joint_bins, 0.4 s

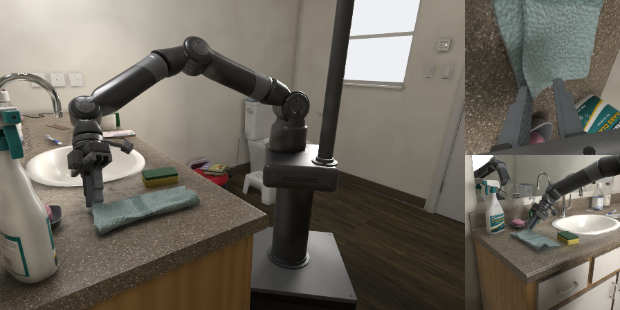R joints -23 62 38 66 8 52 -25, 512 610 847, -34 53 -78, -77 31 55, 25. Camera 135 1127 1139, 12 -95 -30, -99 -13 2

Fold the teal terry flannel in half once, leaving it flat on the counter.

125 118 120 127 121 135 135 171
